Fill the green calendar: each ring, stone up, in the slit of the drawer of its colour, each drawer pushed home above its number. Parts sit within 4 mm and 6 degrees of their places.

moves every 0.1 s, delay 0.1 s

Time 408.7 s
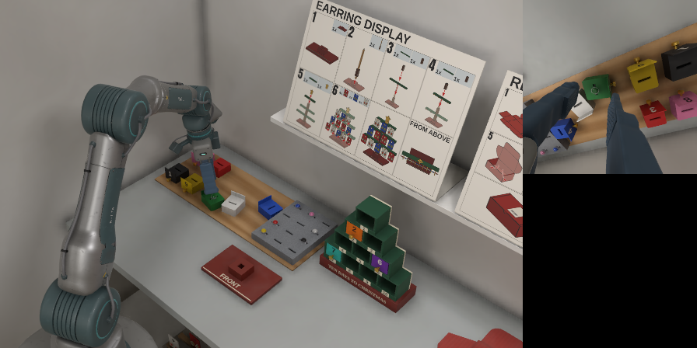C538 R465798629517599500499500600049e426692549

R506501500498536488500
R505500499497536489500
R505500499496536490500
R504501499495534491500
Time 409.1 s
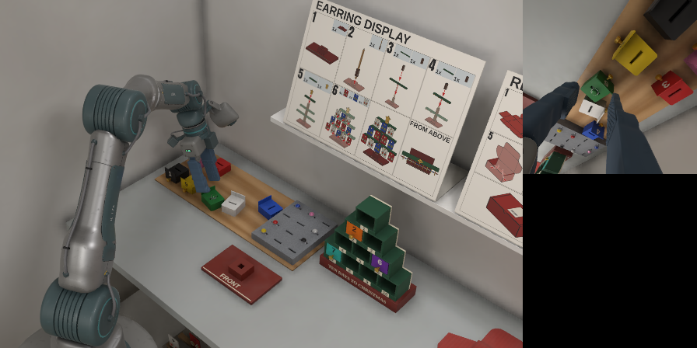C538 R467799629527595487543501590049e425695554

R503501499494531492500
R503500498494525493500
R502500498495520495500
R501499498496514497500
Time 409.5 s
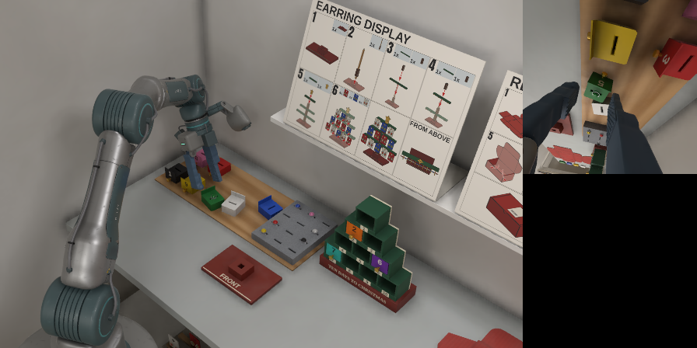C538 R468799629528591468575500566049e426704564

R501499498497509498500
R501499498499505499500
hold
hold
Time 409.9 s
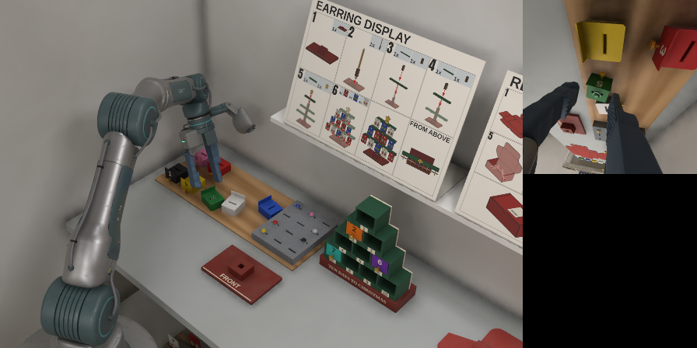C538 R469800629525589462583500556049e428708568

hold
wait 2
R499504499
R499510499500499500500
R499515499
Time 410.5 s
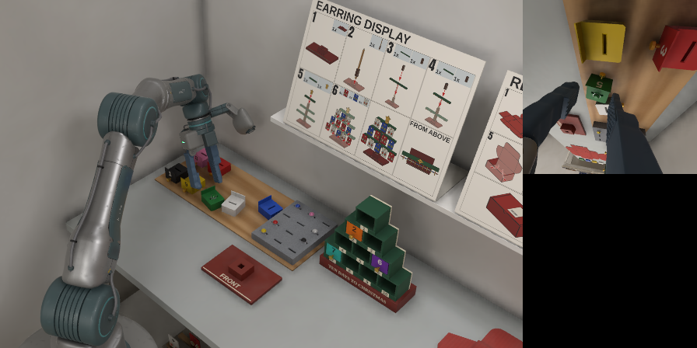C538 R468802629526589462583500556049e428709569

R500516499
R500515498
R500513498
R499508498
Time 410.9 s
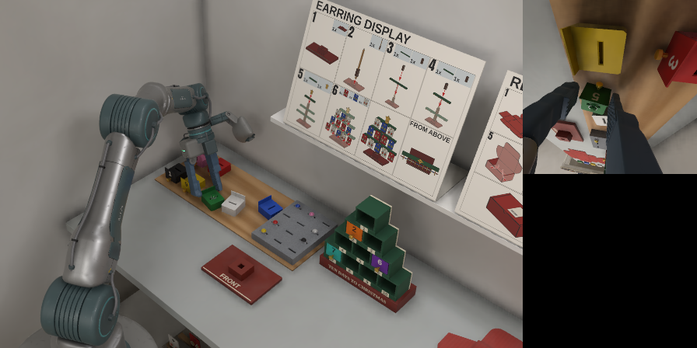C538 R468808629526589462582500557049e428711570

R499505498500500500500
hold
R500500499
hold
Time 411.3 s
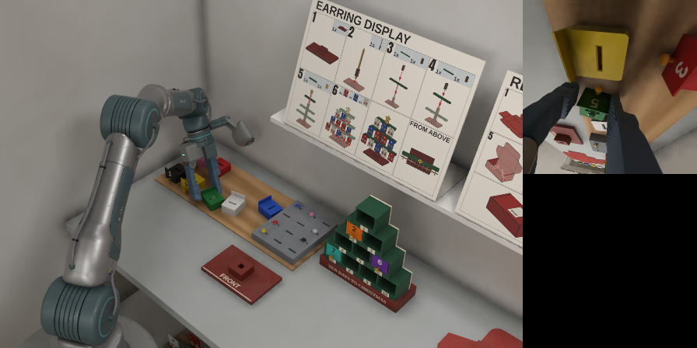C538 R468810629526589462582500557049e428712571

hold
R500498499500500500491
hold
hold
R500499498
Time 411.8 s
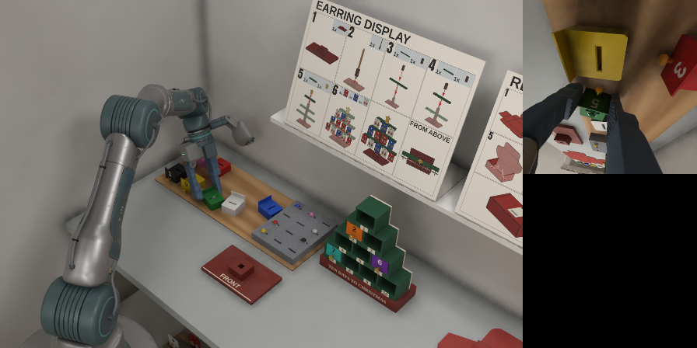C538 R468810629526589462582500557043e428712571

R500497498
R500486498500500500497
R501472498
R505459492501497500500
R510457484500492500500
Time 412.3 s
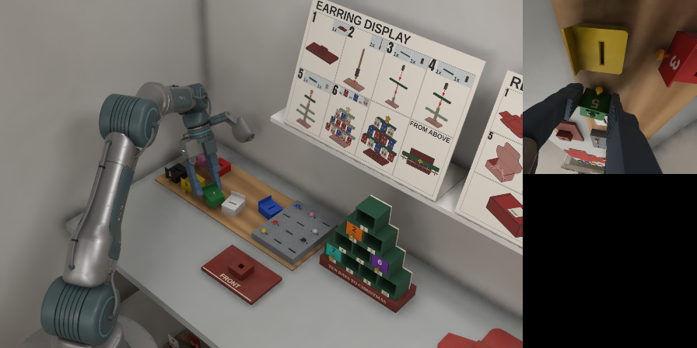C538 R468805629526589462582500557043e428710569

R518468473500487500500
R523484466500483500500
R527494462500481500500
R527496461500480500500
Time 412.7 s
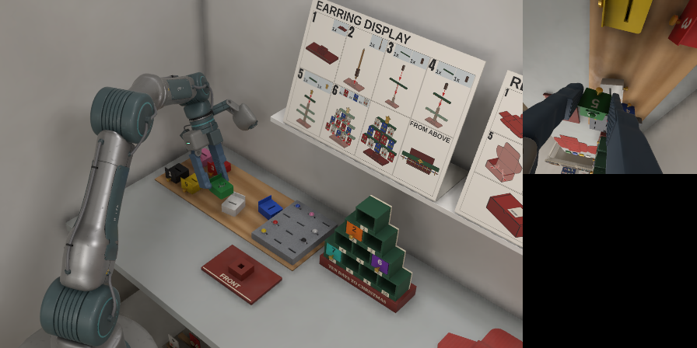C538 R476793618533589468569500572043e427696554

R526496462500480500500
R526496462500480500500
R526496462500481500500
R526496461500481500500
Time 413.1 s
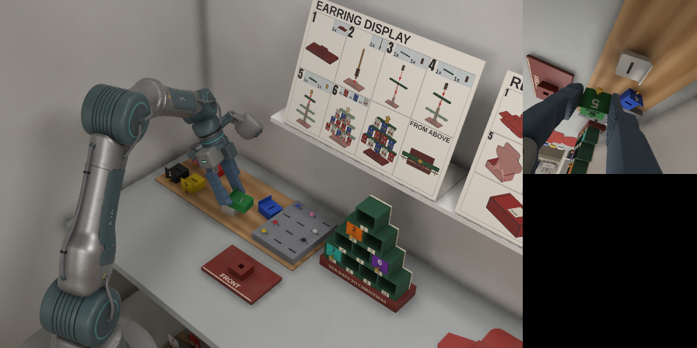C538 R486792605540589477549500587043e427689543

R526496462500481500500
R525496462500480500500
R525496462500480500500
R525496462501481500500
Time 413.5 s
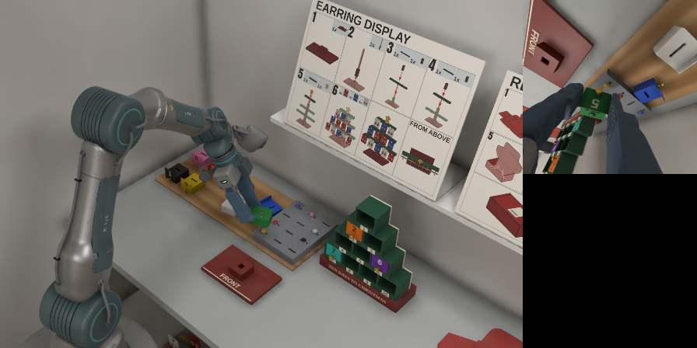C538 R497791590544589489523500597043e427682528

R525496462501481500500
R525496463500481499500
R525496463500480499500
R525496463500480500500
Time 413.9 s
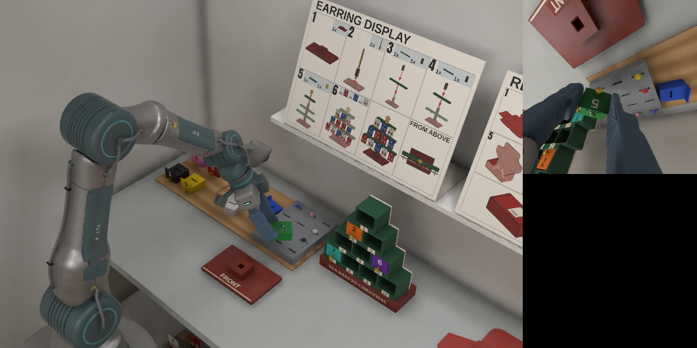C538 R507790574545589503495500600043e425678515

R525496462500481500500
R525496463499481499500
R524496464499481499500
R522496465499481499500
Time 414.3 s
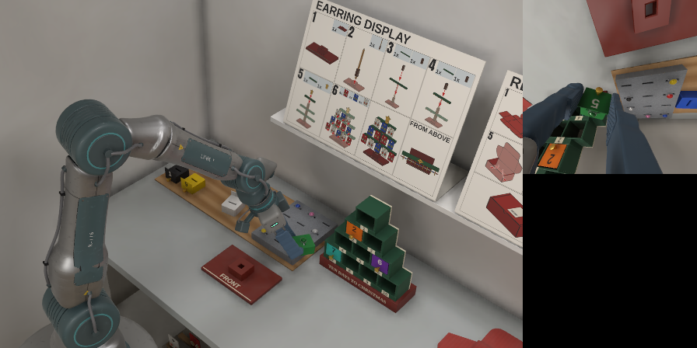C538 R519789558543589516465500594043e426677506

R522496466500481500500
R522496466500481500500
R524496468500482499500
R523497471499483499500
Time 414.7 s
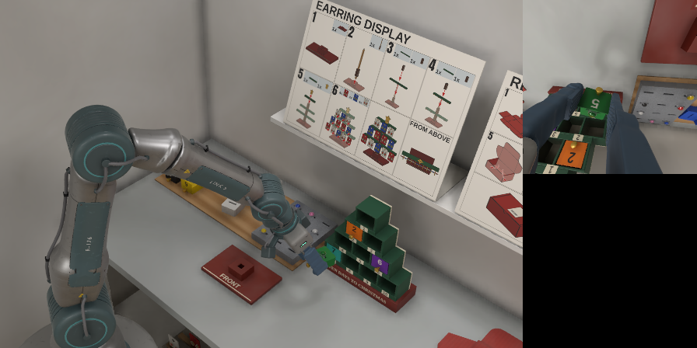C538 R528788545537589526444499583043e429677503

R524497482499486499500
R524498494499489500500
R520498503500494500500
R513499507
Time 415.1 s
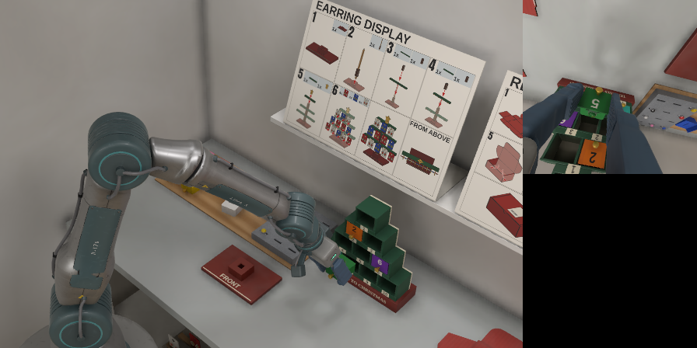C538 R539787538531589533428500569043e440680501

R505498506
hold
hold
hold
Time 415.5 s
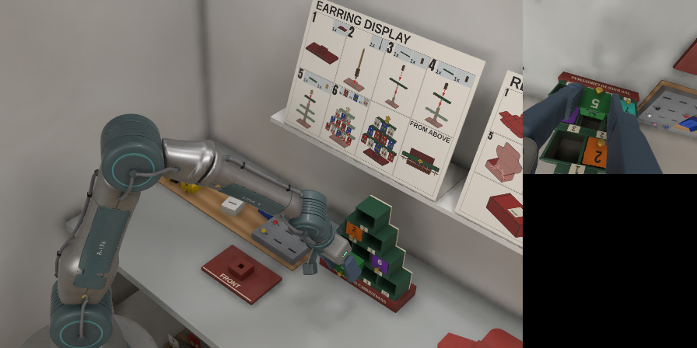C538 R542787540531589533427500569043e442681502

R499499500
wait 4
R497498501
hold
hold
hold
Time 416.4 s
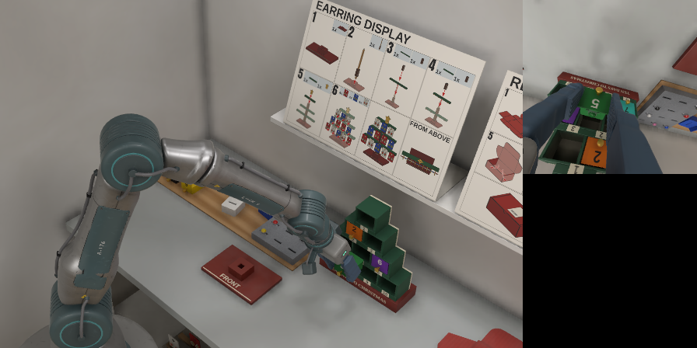C538 R541787540531589533427500569043e442681502

R499499500
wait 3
R502498503500498499500
R506498507500497499500
R509499510500497499500
R510500511
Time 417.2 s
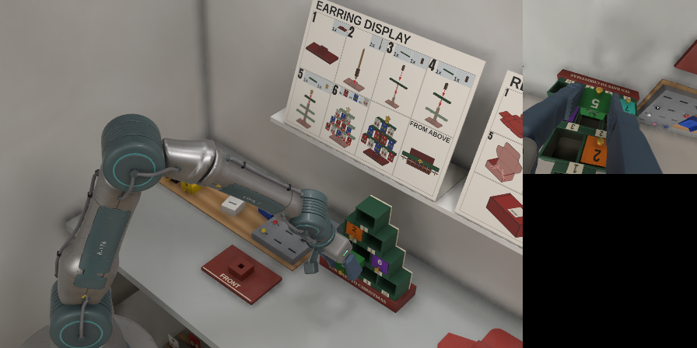C538 R543787541531589534426500567043e443681502

R510499512
R510499512
R509500512
R507500509
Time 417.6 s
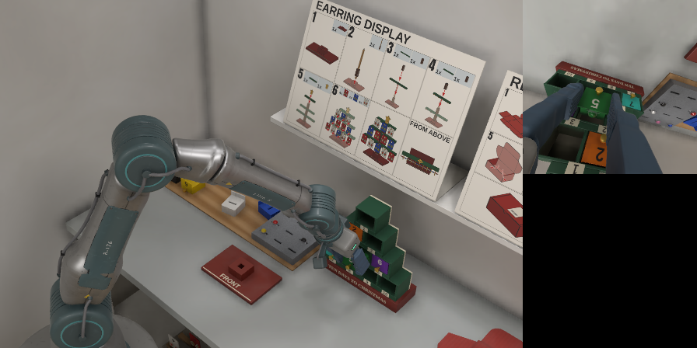C538 R548787546531589534425500566043e448683505

R504500506
R501500503
hold
hold
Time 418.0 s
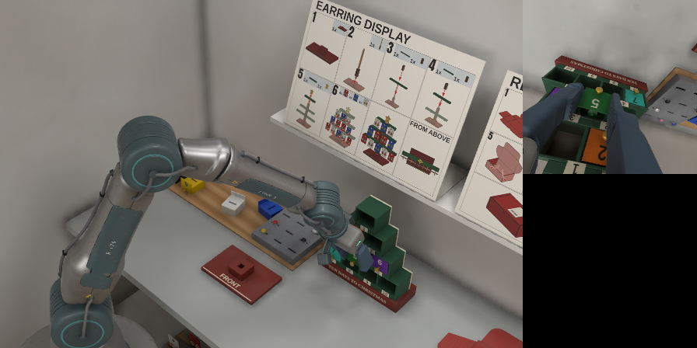C538 R550788548531589534425501567043e449684505

R499500501500500500507
hold
hold
hold
R497497498
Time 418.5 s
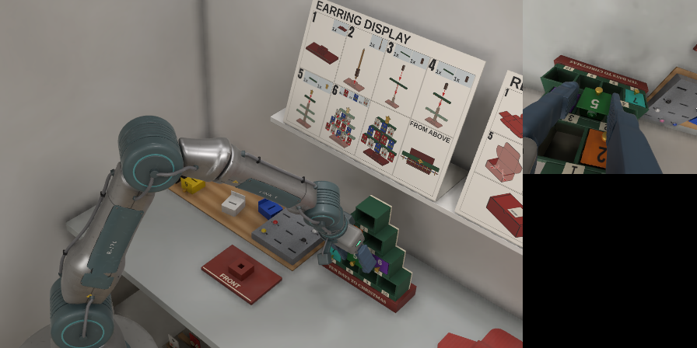C538 R550788548531589534425501567050e449684506

R492497495500501500500
R486498491500502501500
R483500484499502501500
R485501478
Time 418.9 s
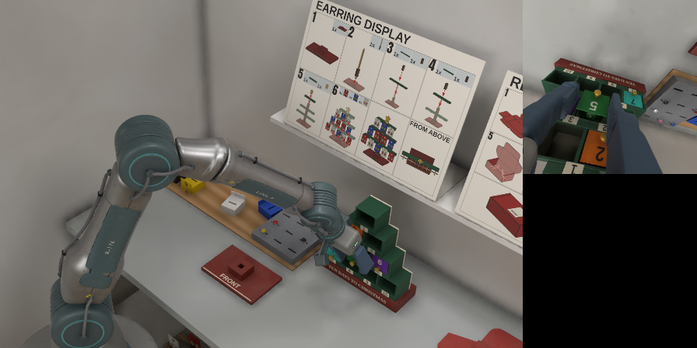C538 R547788546531589534426500568050e447683505

R497502476
R509503480
R516503493
R514501505
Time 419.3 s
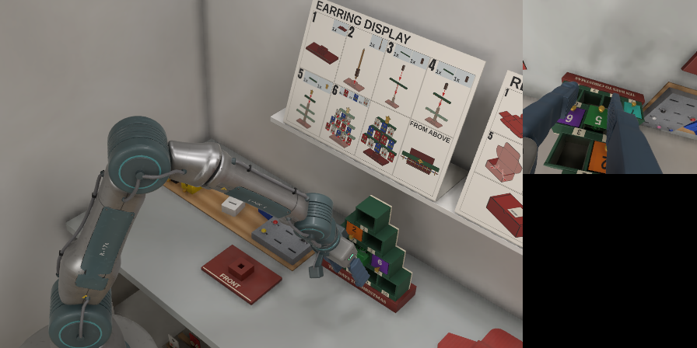C538 R546789538531589533427501568050e446682502

R512499511
R510498511
R508499510
R506499508
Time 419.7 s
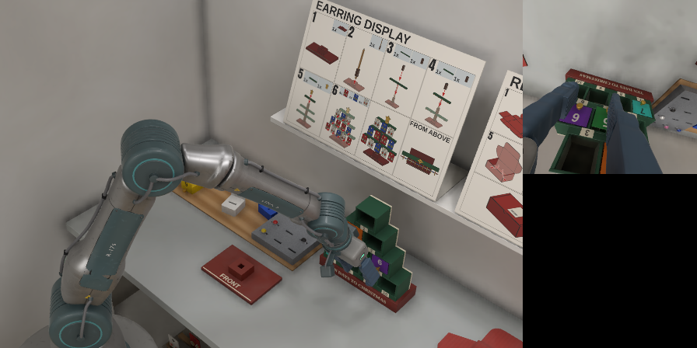C538 R551790540531589533427500568050e451685503

hold
hold
hold
R490496492500500500482
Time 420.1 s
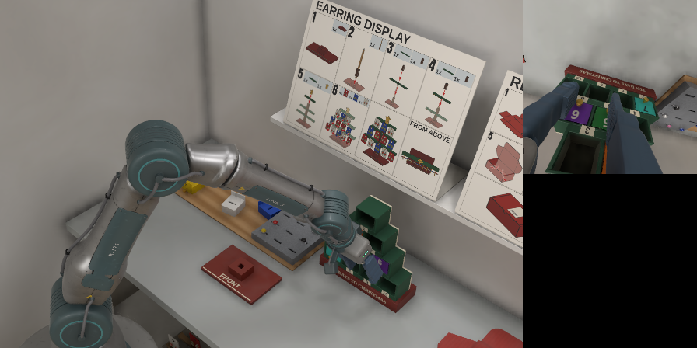C538 R553790542531589533427500568050e452685504

R479496486
R465496492499500501500
R458499508498500502500
R458502527497500502500
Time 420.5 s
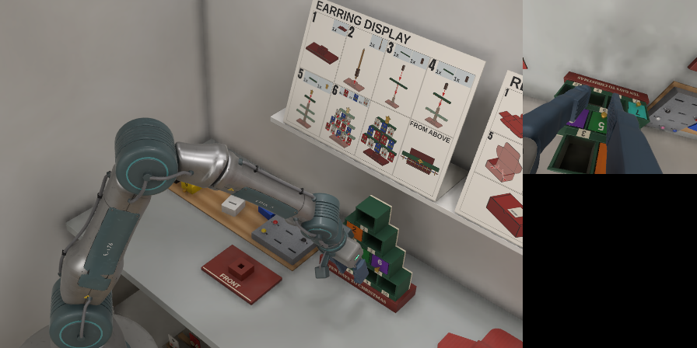C538 R546789538530590532427500568032e446682502

R462504539497500502500
R465505545498500503500
R466505546498499503500
R468505547498499502500
